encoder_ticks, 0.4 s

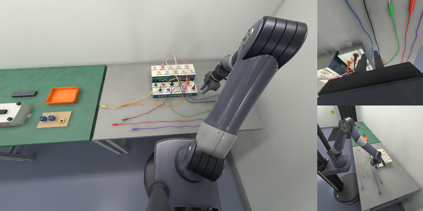R joints 23 45 87 17 57 -127, 489 -118 107, -2 27 -96, -100 -7 0, 23. Torso joints 531. Base. Camera 8 155 740, 50 1 -87, 3 -100 0
2304,2555,3034,2242,2697,602,23,531,0,0,2048

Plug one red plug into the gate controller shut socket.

2250,2477,3193,2019,2510,792,23,531,0,0,2048
